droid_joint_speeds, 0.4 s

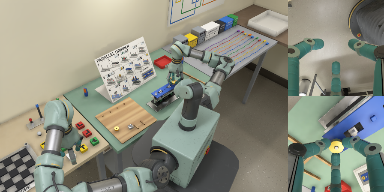R joints 66 92 -55 113 -127 123 152, 325 -513 126, 0 1 -100, 99 12 0, 24, tips 0 -20 146, 18 10 147, -17 9 147. L joints 140 61 -108 116 -105 131 -83, 354 320 299, 0 0 -100, 0 -100 0, 50, tips 0 33 147, 29 -16 147, -29 -17 146. Torso joints 280. Base. Camera -174 647 1130, 39 -63 -67, -84 -55 3

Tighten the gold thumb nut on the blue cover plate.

[-0.11, 0.00, 0.12, -0.01, 0.00, 0.01, -2.11, 0.77, 0.000, -0.011, 0.001, 0.007, 0.005, 0.000, -0.009, 0.005, -0.001, 0.00, 0.00, 0.00, 0.00, 0.00, 0.00, 0.00, 0.64, 0.000, 0.000, 0.000, 0.000, 0.000, 0.000, 0.000, 0.000, 0.000, 0.000, 0.000, 0.000, 0.000]
